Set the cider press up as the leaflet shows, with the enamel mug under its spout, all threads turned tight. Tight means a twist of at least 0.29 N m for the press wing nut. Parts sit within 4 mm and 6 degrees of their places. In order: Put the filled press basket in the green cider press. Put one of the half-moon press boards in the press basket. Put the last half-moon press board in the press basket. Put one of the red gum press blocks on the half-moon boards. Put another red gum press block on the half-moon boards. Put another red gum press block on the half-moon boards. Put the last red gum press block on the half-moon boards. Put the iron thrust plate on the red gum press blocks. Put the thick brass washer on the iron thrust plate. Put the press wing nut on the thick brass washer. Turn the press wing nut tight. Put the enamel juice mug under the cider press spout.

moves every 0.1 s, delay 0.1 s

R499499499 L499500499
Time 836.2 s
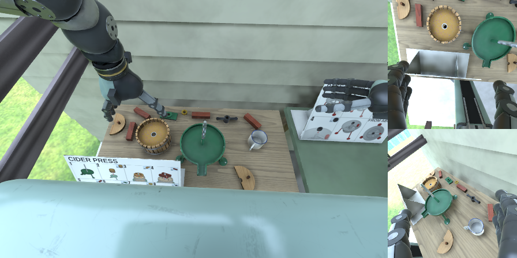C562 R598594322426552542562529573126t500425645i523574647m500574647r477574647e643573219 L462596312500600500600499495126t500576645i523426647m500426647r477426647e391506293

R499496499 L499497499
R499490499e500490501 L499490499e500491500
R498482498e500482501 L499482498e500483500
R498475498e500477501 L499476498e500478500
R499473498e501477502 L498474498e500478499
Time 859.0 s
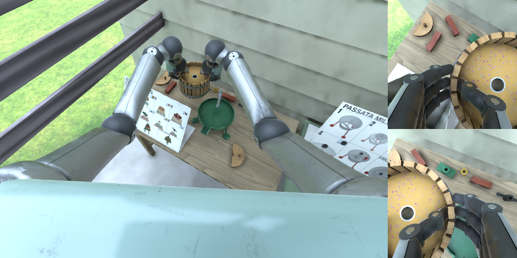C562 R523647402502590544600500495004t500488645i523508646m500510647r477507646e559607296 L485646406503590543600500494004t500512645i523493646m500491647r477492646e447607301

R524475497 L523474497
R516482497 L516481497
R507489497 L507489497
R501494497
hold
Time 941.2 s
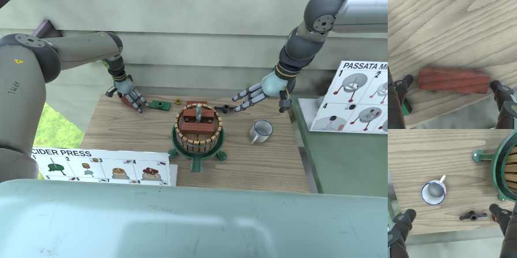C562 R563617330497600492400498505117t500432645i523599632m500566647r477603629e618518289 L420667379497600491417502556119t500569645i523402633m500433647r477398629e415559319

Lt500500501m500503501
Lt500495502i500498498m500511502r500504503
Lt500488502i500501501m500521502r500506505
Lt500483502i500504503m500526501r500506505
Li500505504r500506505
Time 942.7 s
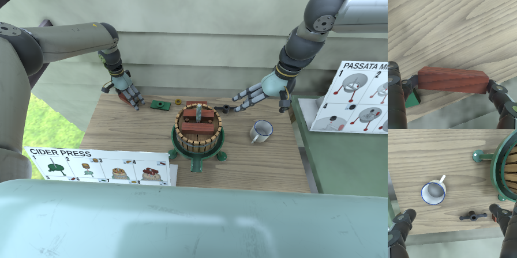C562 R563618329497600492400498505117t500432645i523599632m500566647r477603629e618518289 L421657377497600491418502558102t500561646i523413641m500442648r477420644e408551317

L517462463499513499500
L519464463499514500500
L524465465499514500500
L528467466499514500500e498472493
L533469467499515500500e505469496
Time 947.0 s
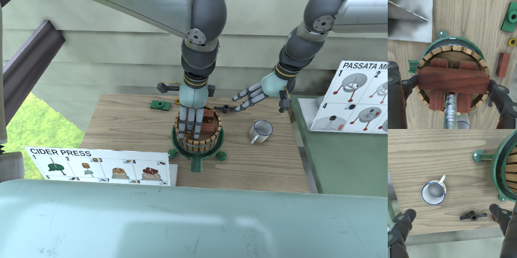C562 R563618330497600492400497505117t500432645i523599632m500566647r477603629e617518290 L500611320490599498505503600102t500562645i523413641m500442648r477422645e439508314

Lt500501500i500499500m500499500
Li500498499
Lt500501500
Lm500500501
Lt500503501m500498501
hold
Li500498499m500498500r500497499
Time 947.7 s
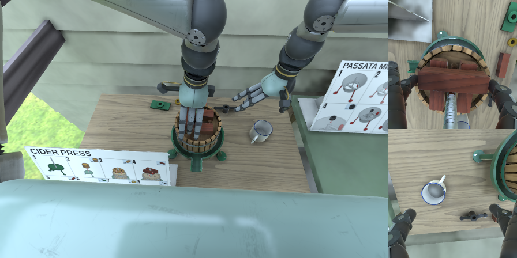C562 R563618330497600492400497505117t500432645i523599632m500566647r477603629e617518290 L500611320490599498504503600111t500566646i523413641m500438648r477422645e439508314

Lt500501500i500493495m500496499r500487493
L499498499t500501499i500494496r500484491
L499491499i500490492m500496499r500485490
L499485499t500501499i500493495r500487491
L499483498r500491493
L499484498t500501500i500496497r500494495
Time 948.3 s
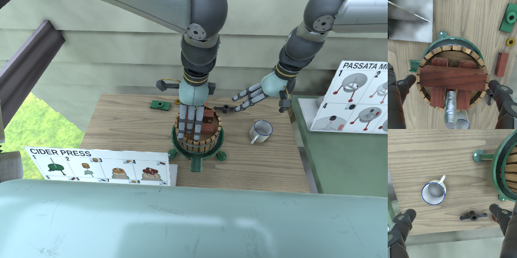C562 R563618330497600492400497505117t500432645i523599632m500566647r477603629e617518289 L500608320490599498505502600116t500568645i523406636m500434647r477404634e439506313

L499490499i500495496
Li500495495r500496497
Li500496496
Li500497497r500497497
Rt500498500m500502500 L498499499i500498498r500499499
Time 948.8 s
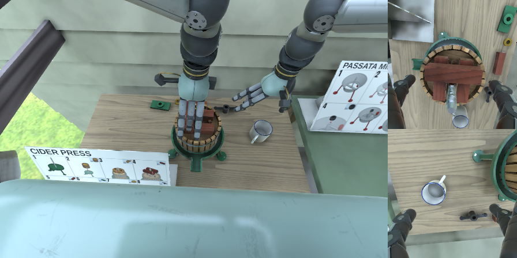C562 R563618330497600492400497505117t500432645i523599632m500566647r477603629e617518290 L500604320490599498505502600118t500569645i523401632m500434647r477398630e438504312

R498498501t500495500m500505500 L494493500e495494496
R497496503m500504500 L488486502e491485490
R496494505 L480478504e485478483
R495494506 L474472506i500497498e478479482
R494493508 L470467507e474483481
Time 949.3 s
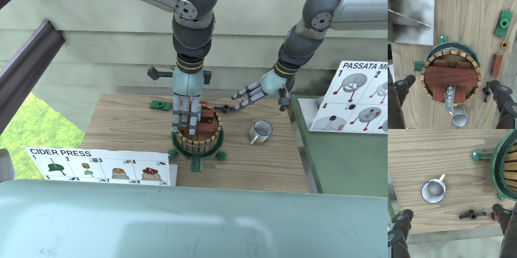C562 R563617331497600492400497505126t500427645i523599632m500571646r477603629e616517290 L495599321490599498505502600118t500569645i523402633m500433647r477397629e434498307

R493492510 L469465508i500496496e476479476
R493491512 L468464508i500497497e480476471
R492490513 L468462508e481479472
R492489514 L468463508e482485476
R491489515 L468464509e488483474
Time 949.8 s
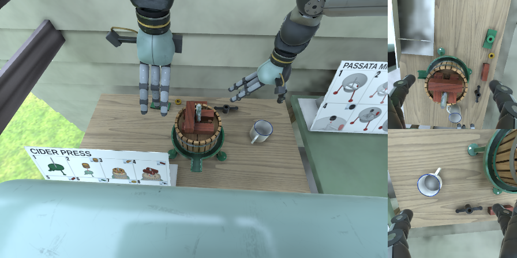C562 R560612338497600492400497505126t500427645i523599632m500571646r477603629e611515293 L479579326490600498505502600118t500569645i523398630m500433647r477397629e420487293

R492489515500499500500 L468464509e494480470
R493490513 L469462508e497483472
R494491511 L469462507e498487477
R494492510 L469464507e501489481
R495493508 L471467507e505489484
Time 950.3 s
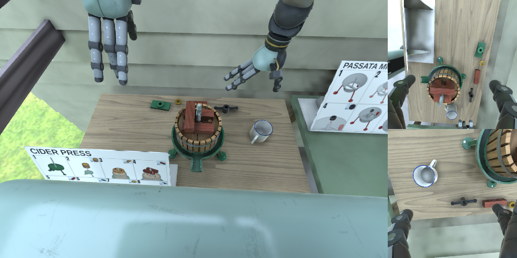C562 R556607346497600491400497504126t500427645i523599632m500571646r477603629e604512297 L462559332490600499505502600118t500569645i523398629m500433647r477397629e415478278

R496495506 L475472506e512488484
R497496505 L481478505e516488485
R498497503 L488484503500500500500e514491491
L494491501
hold
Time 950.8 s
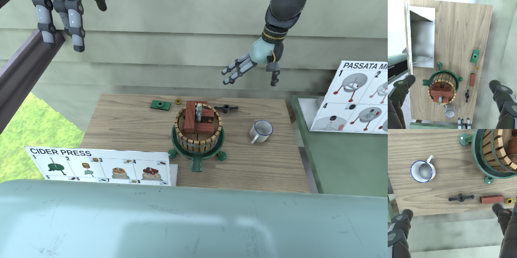C562 R554605350497600492400498504126t500427645i523599632m500571646r477603629e601511299 L450545335491600498505502600118t500569645i523398629m500433647r477397629e418472269

R500499499
hold
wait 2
L501499498
L501500498
hold
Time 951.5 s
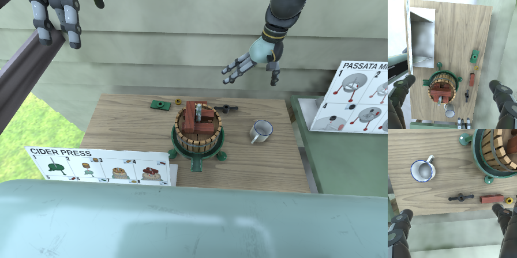C562 R554605350497600492400498504126t500427645i523599632m500571646r477603629e601511299 L449545336490600498505502600118t500569645i523398629m500433647r477397629e419472269

hold
hold
B500504500
B500516500
R498499499 B500533500
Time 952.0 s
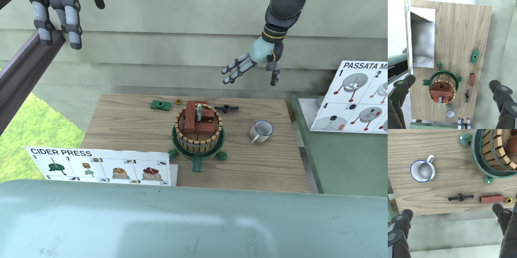C562 R553605350497600492400497504126t500427645i523599632m500571647r477603629e600511299 L449545335490599498505502600118t500569645i523398629m500433647r477397629e418472269

B500545500
B500550501
B500546501
B500535501
B500518500
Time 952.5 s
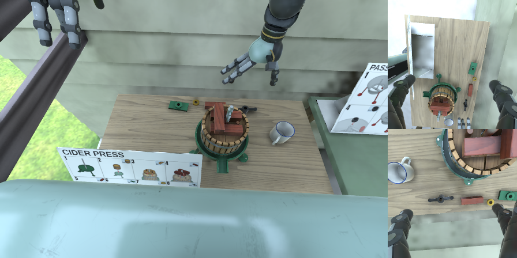C562 R554604350498600492400498504126t500427645i523599632m500571647r477603629e605511299 L450546335491600498505502600118t500569645i523398629m500433647r477397629e423472268

hold
hold
hold
hold
hold
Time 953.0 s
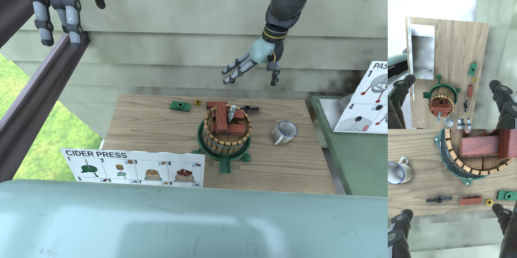C562 R553605350497600492400497504126t500427645i523599632m500571647r477603629e599511299 L449545335490599498505502600118t500569645i523398629m500433647r477397629e417472269

hold
L500499498
hold
hold
R500501499
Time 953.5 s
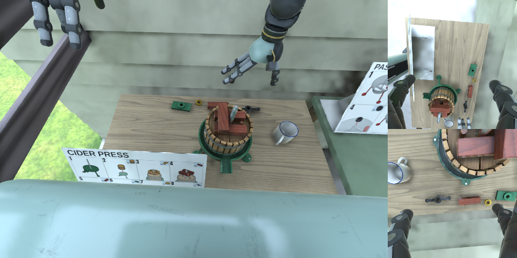C562 R554605350497600492400498504126t500427645i523599632m500571647r477603629e600511299 L449545335490600498505502600118t500569645i523398629m500433647r477397629e418472268

R496507502
R493515506
R489526511
R487535515
R484541517
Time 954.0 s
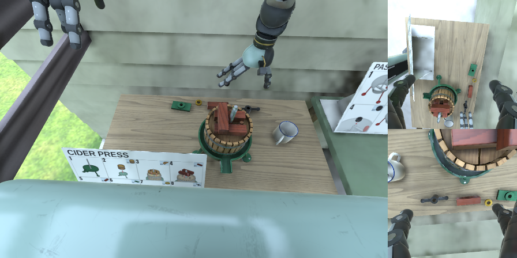C562 R550614354497600491400498504126t500427645i523599632m500571647r477603629e597515303 L449545335490600498505502600118t500569645i523398629m500433647r477397629e419472269

R483543518
R483544518501499500500e472528519
R483543518e470529517
R482544518e468533516
R483543518e465536514
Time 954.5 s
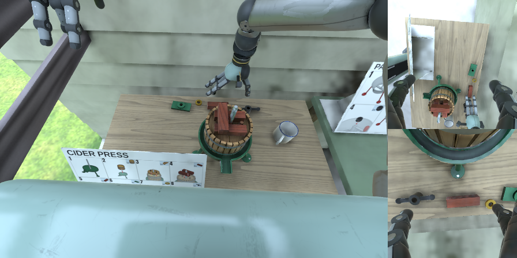C562 R541638364497600491400498503126t500427645i523599632m500571647r477603629e583530313 L449545335490600498505502600118t500569645i523398629m500433647r477397629e419472268

R484541518e468538511
R485537516e469540507
R489527511
R493517507501499500500
R497509502
